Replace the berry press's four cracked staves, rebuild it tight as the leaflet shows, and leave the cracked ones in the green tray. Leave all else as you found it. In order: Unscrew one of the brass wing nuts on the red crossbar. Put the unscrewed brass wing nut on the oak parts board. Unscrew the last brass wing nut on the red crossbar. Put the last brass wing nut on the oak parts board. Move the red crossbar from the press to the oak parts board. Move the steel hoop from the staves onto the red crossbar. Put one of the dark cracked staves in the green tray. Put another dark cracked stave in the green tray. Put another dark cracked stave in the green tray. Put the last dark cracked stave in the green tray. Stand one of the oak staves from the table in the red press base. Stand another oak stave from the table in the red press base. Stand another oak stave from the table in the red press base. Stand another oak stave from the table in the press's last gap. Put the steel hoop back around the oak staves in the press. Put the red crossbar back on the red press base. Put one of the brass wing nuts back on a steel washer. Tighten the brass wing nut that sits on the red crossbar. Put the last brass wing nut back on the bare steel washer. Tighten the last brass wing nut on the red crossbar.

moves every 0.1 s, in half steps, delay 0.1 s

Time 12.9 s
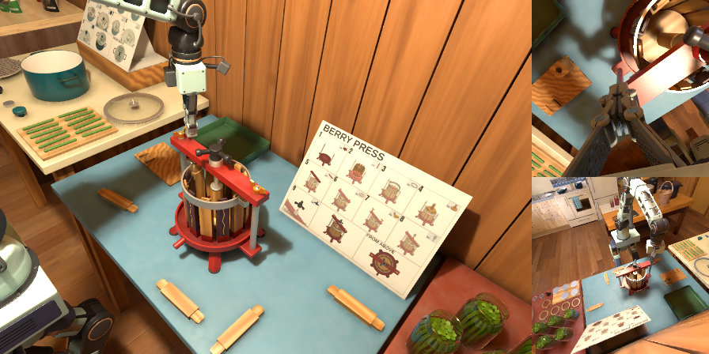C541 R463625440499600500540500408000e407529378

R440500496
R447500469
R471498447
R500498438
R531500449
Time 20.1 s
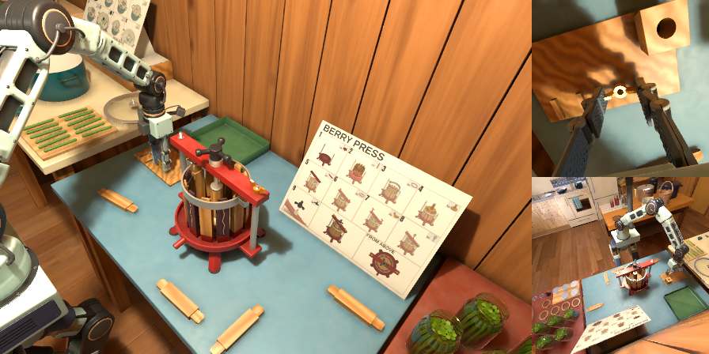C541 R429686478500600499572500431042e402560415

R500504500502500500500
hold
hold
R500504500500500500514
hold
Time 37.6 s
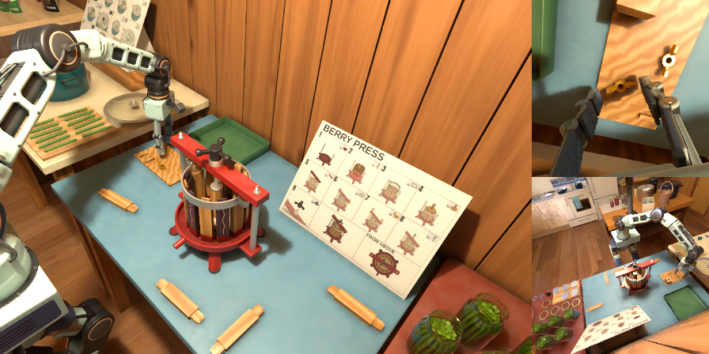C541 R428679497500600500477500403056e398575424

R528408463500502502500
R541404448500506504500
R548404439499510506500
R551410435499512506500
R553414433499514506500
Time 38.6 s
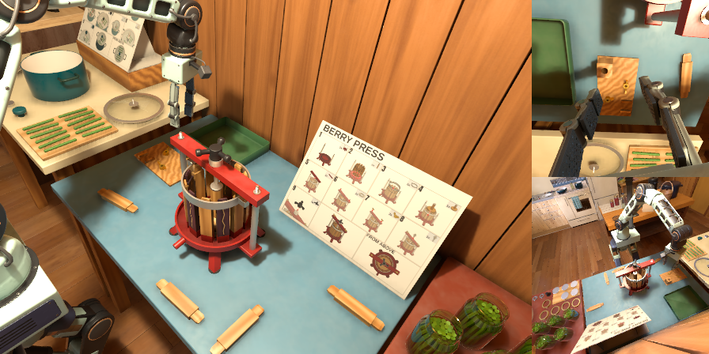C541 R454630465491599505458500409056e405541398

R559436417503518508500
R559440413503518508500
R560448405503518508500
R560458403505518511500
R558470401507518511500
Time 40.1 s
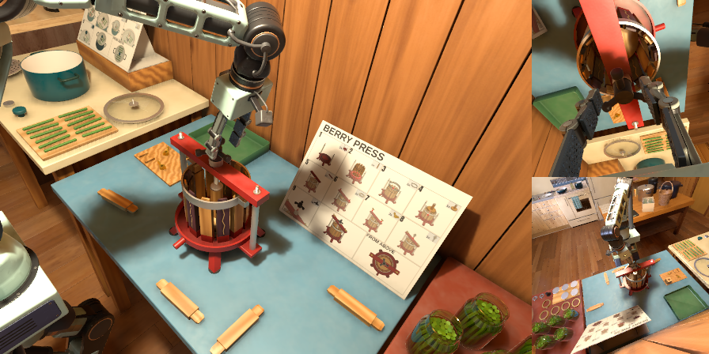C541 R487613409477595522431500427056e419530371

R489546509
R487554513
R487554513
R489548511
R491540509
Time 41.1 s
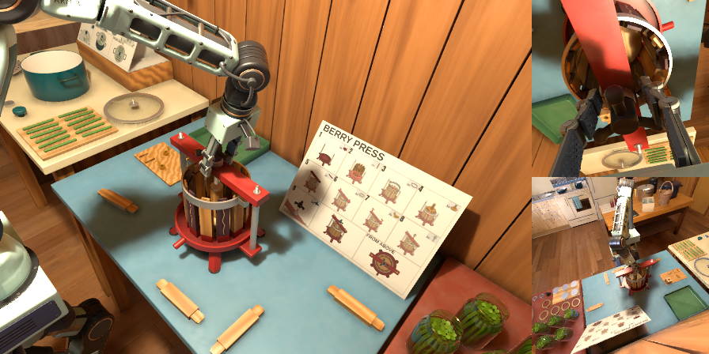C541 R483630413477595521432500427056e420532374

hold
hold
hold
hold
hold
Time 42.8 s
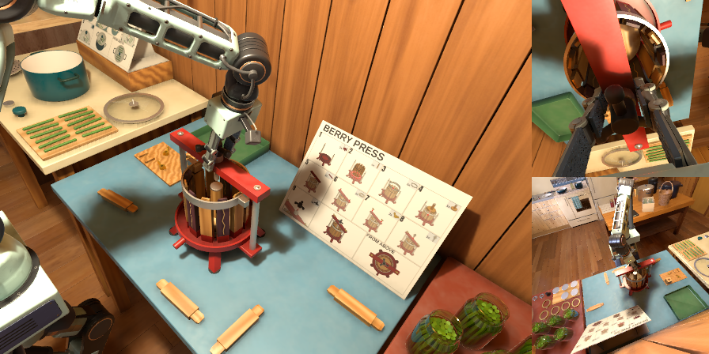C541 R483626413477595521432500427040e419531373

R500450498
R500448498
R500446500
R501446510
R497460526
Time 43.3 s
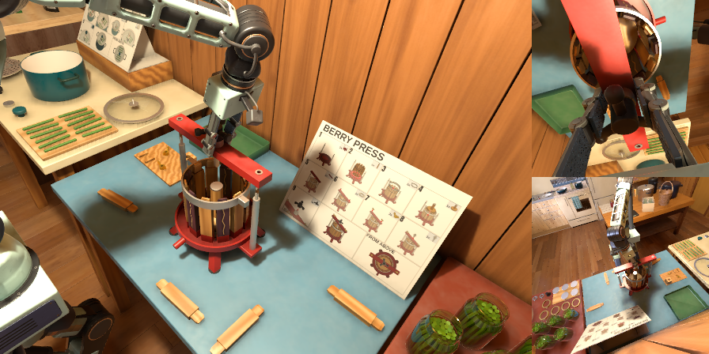C541 R483615413478595521431500427040e417529371

R491484545500496500500
R488504559500492500500
R485512565502490500500
R482518562502490502500
R478520562502490500500
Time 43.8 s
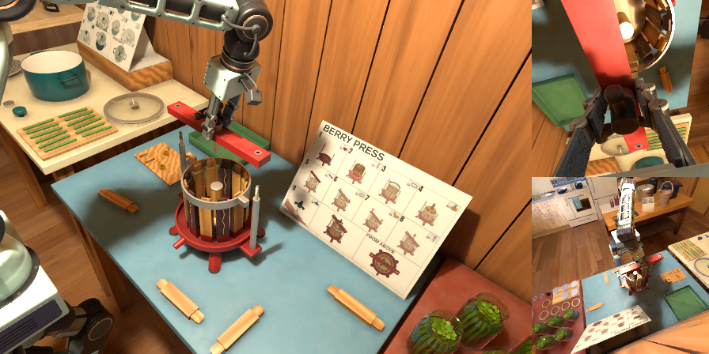C541 R481613426477595519435500424040e418532376

R476522562502490500500
R472524560502492500500
R470526557502492500500
R468526555502492500500
R469526553502492500500
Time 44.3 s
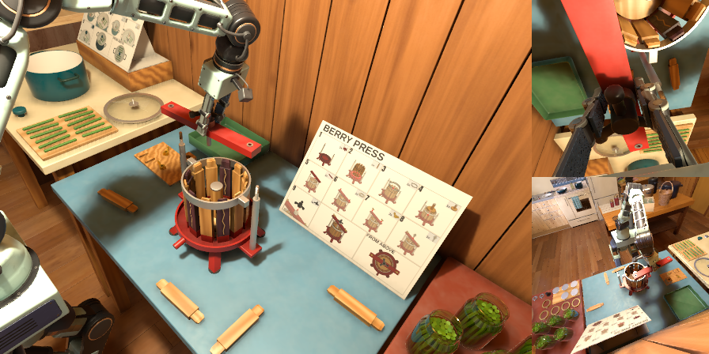C541 R474623444475595517442500418040e419537385

R467528551502492502500
R465530551500492502500e494524538
R465530551500492500500
R465530551502492500500
R467532549502494500500
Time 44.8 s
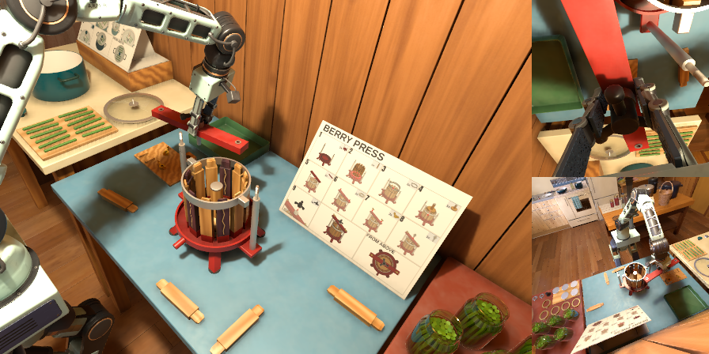C541 R464635459474595515449499414040e417543395

R469534547502494500500
R469536549
R471538545
R478538540
R481536532
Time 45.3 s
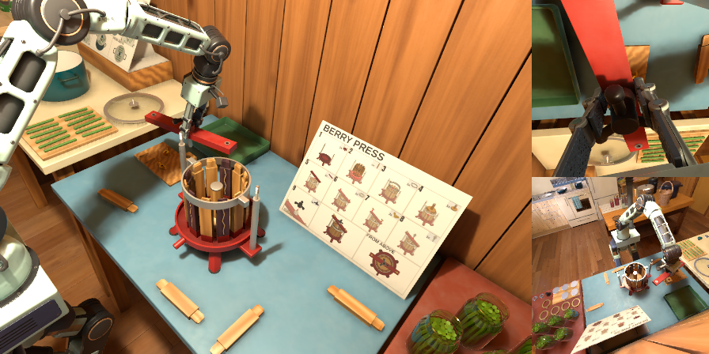C541 R456648473473595514452500412040e417551404

R488528521
R495520510
R500504502
hold
R500486496
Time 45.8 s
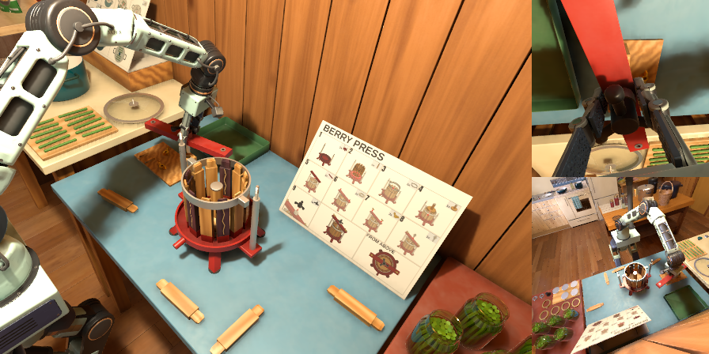C541 R453658479473595514452500412040e417557409

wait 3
R500486496
hold
R500486496
hold
hold
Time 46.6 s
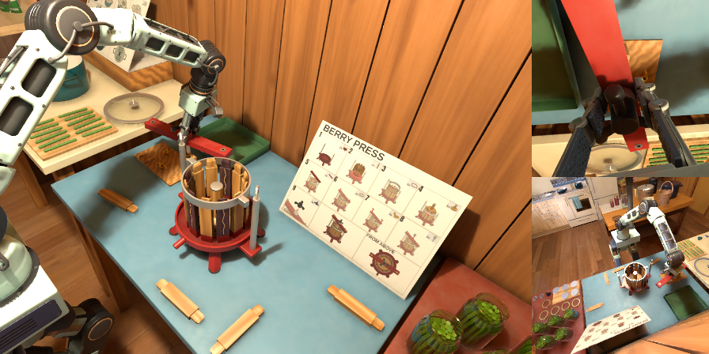C541 R453657479473595515452500412040e417557408

R498490498502500504500
R496494498501500506500
R498502498
R500508500
R500510498
R500508498
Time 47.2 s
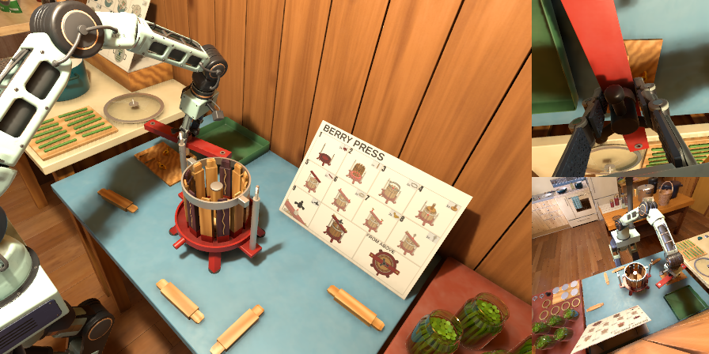C541 R452660479471595515452499412040e418558409

R500500498
hold
hold
R500502496
R500518496
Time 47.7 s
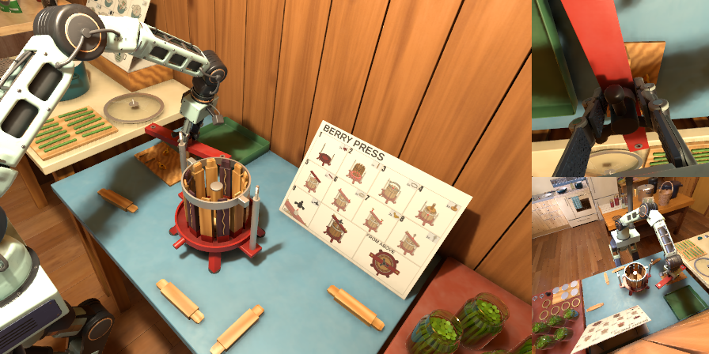C541 R452663479471595515452499412040e419560410

R500528496
R500524498
R500520498
R500514498
R502502498
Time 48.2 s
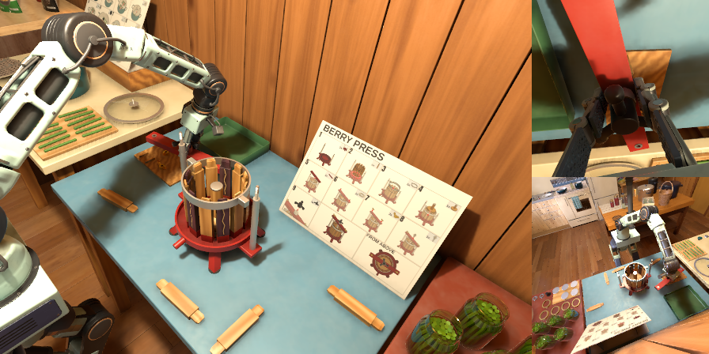C541 R452673479471595515453499412040e420564412

hold
hold
R500506498500500502516
hold
hold
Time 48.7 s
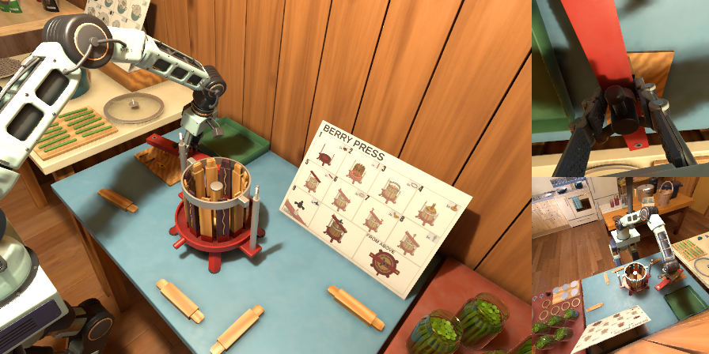C541 R452673479471595515453500412043e421564412

hold
hold
hold
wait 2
R500502502
hold
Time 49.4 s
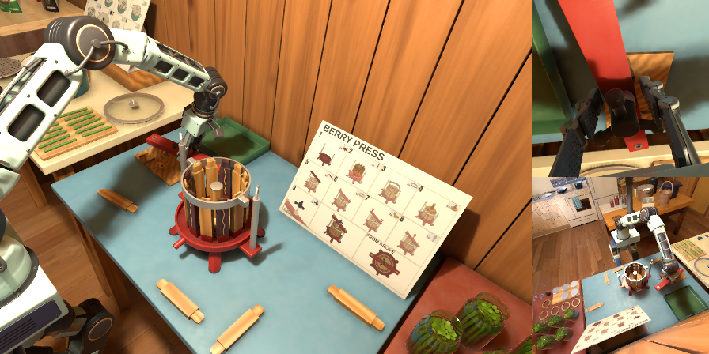C541 R452674479471594515453499412056e421565412

hold
hold
R509474495
R517448492
R521434490
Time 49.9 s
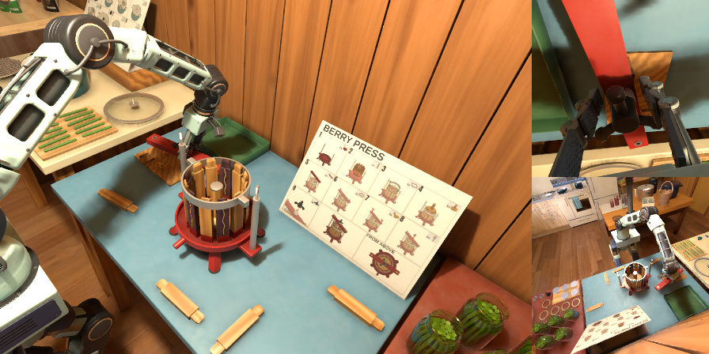C541 R453671478471594515452499412056e421564412

R519434490
R517438490
R513444487498498496500
R500460482496492483500
R482474476491482469497
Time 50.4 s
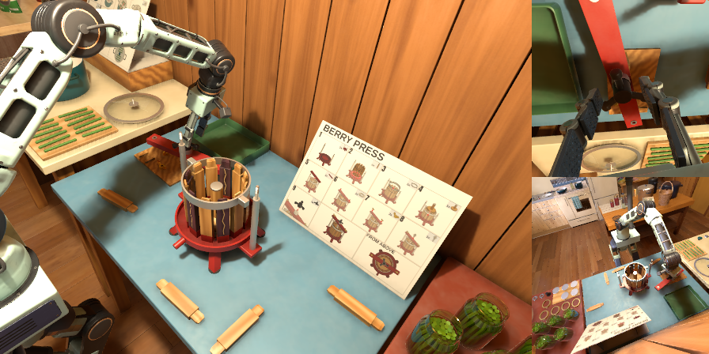C541 R458654475474595514453500411056e421557406

R475482473486474458500e410456497
R477484472482468454495e402464496
R477486472480462456500e408472495
R479486474480458456500
R479486474478456458500
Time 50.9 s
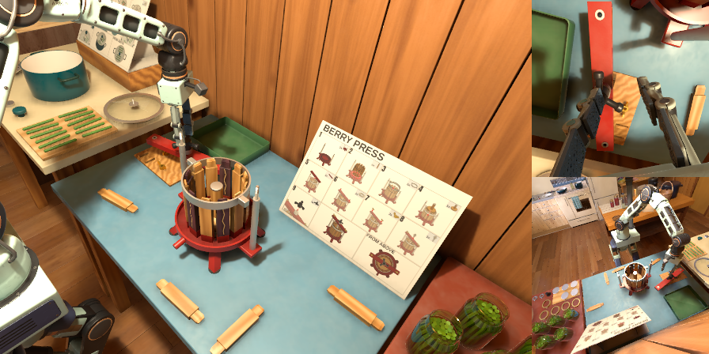C541 R452649467510599499481501402051e399546404

R479488474474454459496
R480488474472450459500
R482490474472450461500
R482490474470450461500
R484492474468450461496
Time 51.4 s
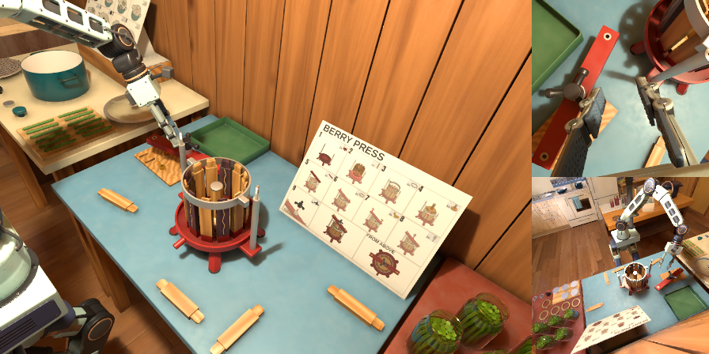C541 R446646460549587490522477405047e377542401

R485494472468452463500
R489494473468454463500
R493496471468454461500
R493498469468456459495
R493500467468460459500
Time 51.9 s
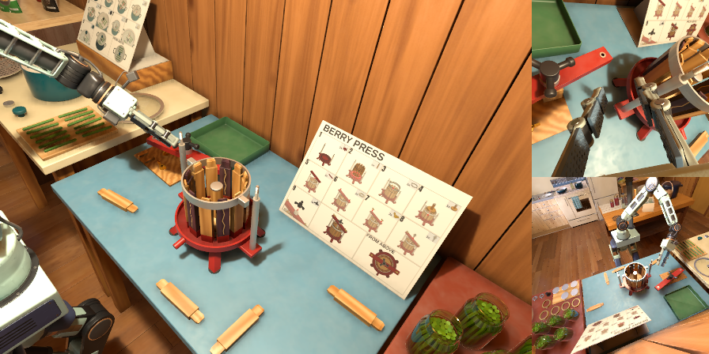C541 R443644453580560498544439435041e356545396

R495500465470462457500
R498500462472468455500
R500500460473472453500
R503502454471476451500
R505502448471482451500
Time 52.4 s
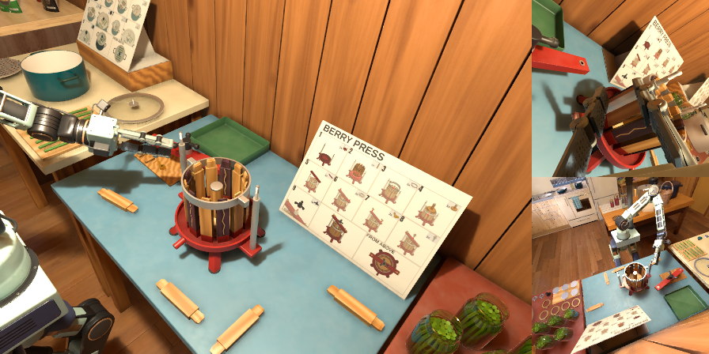C541 R442645442596523515527409469038e327566392

R516502439464488458500
R526504438459494468500
R534504457472498483500e484562500
R534504479486500495500
R523502492
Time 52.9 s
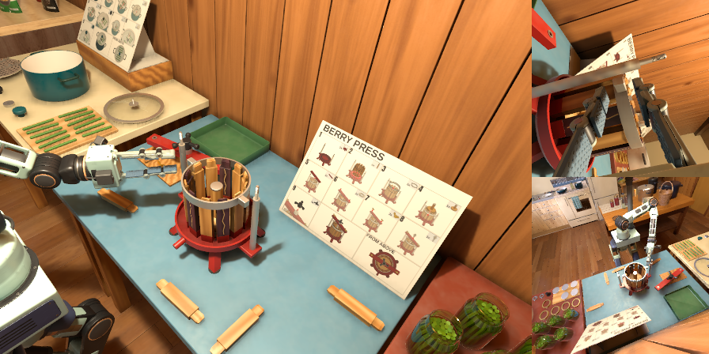C541 R449646429598500521500400499038e312596388

hold
hold
hold
hold
hold
R500500502
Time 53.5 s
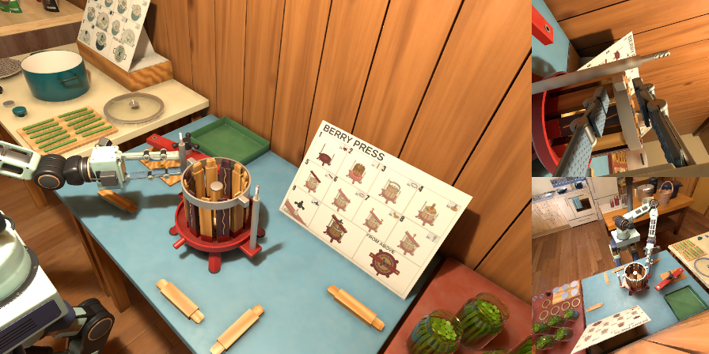C541 R450646428598500520500400500038e312598390

hold
R500500502
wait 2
R509502509500502500500
R519504516500504500500
R527504515
R531500509
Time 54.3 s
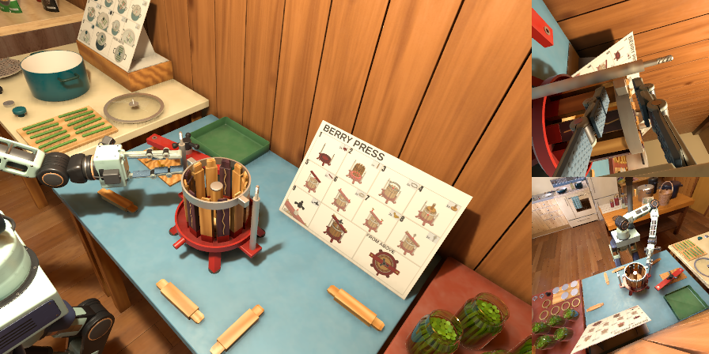C541 R452646430598500519500400500038e315598393

R532500505
R526500505
R514500503
R504500500
hold
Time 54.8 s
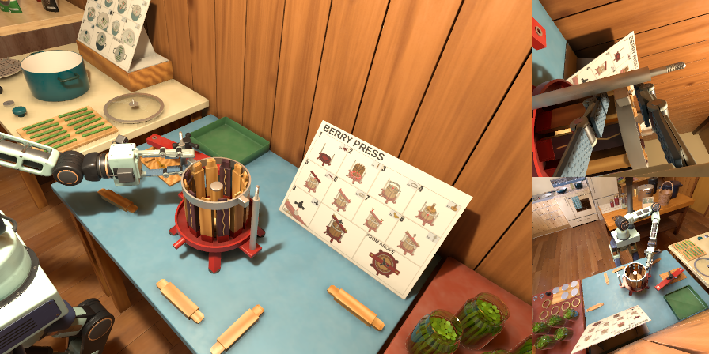C541 R459646432598500518500400500038e317604397

hold
hold
R500500500500500500471
hold
hold
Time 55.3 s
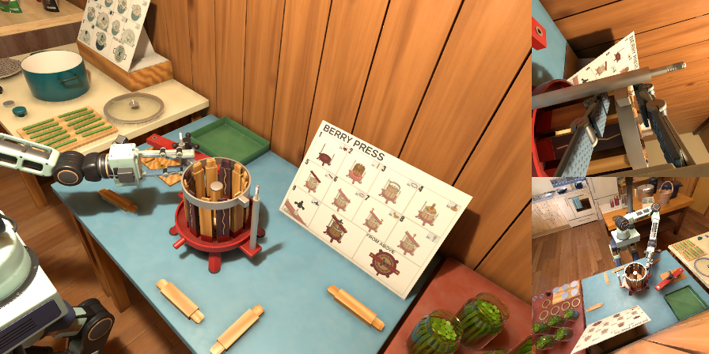C541 R459646432598500518500400500032e317604397

hold
hold
hold
hold
hold
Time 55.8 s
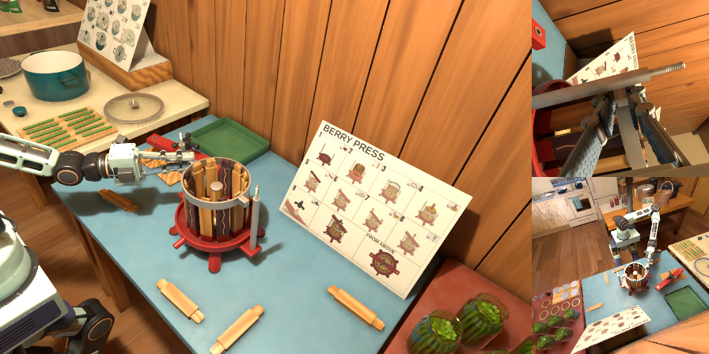C541 R459646432598500518500400500017e317604397

R500478500
R500452500
R500432498
R500430500
R498418504
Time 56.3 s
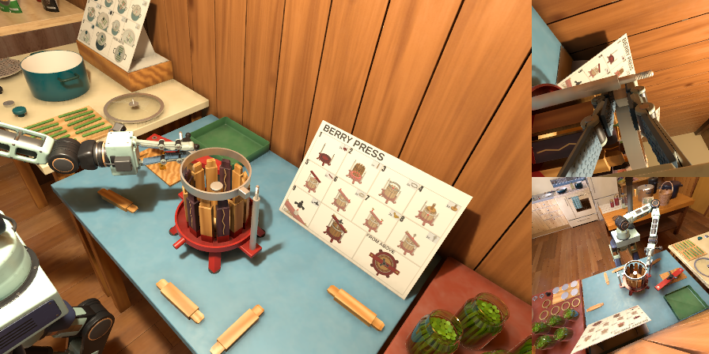C541 R459636432598502519502400499017e316597395

R497408506
R492404515
R487410531
R479430554498498496500
R472458576498494496500
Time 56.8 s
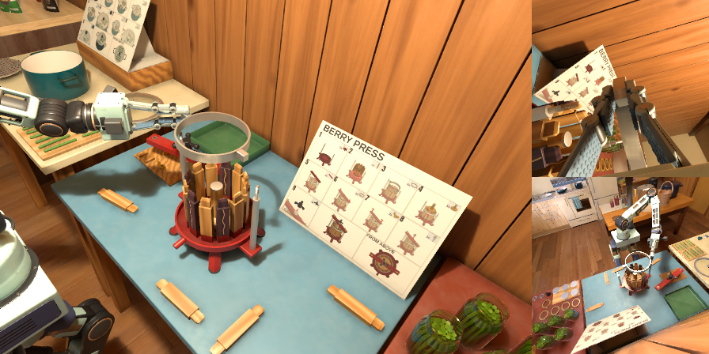C541 R457612437598501518501400499017e319574388

R467488589498484496500
R467514591498474498500
R463530589498468498500
R461542585498466496500
R460554576498466496500
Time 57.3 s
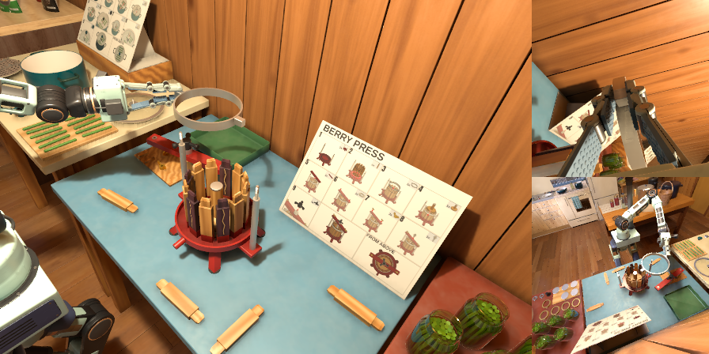C541 R448613462593501538501400499017e318575388

R461562564498466498500e487570513
R459572550498466498500
R458582540498468498500
R453588527498468500500e514522523
R452588515498468500500e508538521
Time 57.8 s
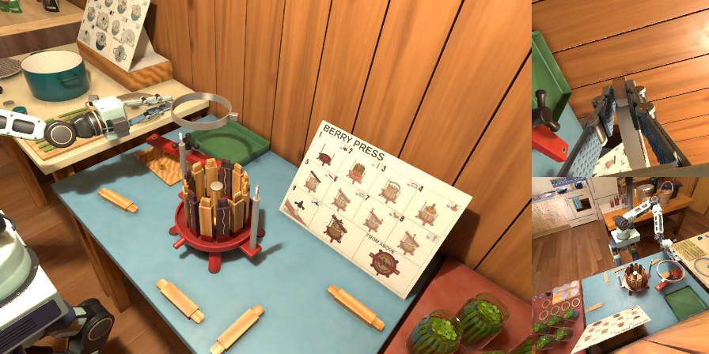C541 R436632477575500566500400499017e316589393

R454588501498468500500e504554519
R459588492498472498500e501572514
R469574487500482498500e494570503
R479554488500490498500
R489528493
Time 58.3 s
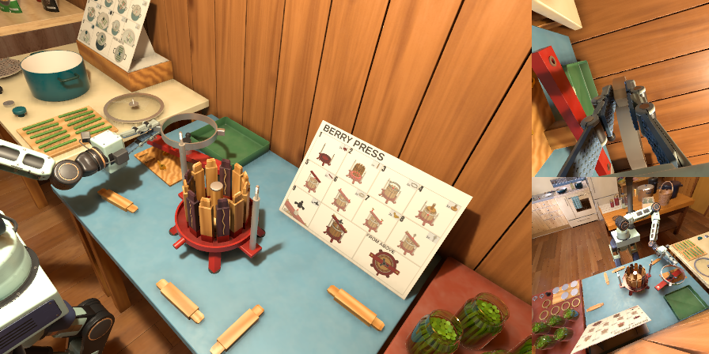C541 R425655477557500582501400500017e317603397

R498506496498498498500
hold
hold
R502498500
R500498500503500494500
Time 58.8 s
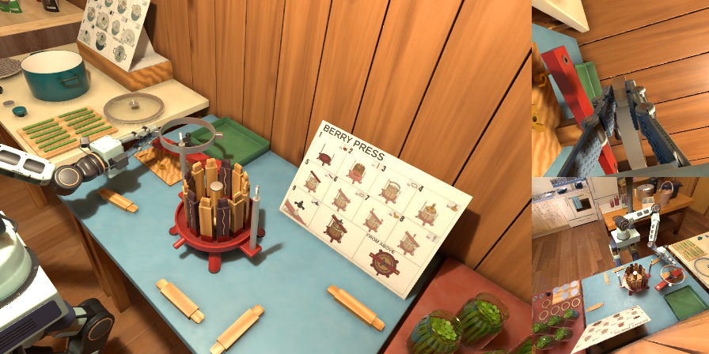C541 R424657476555501583502400501017e317605397

R498508500503500492500
R490524503501500492500
R490538503501502492500e495540493
R496546500e496546496
R500550498e502546500
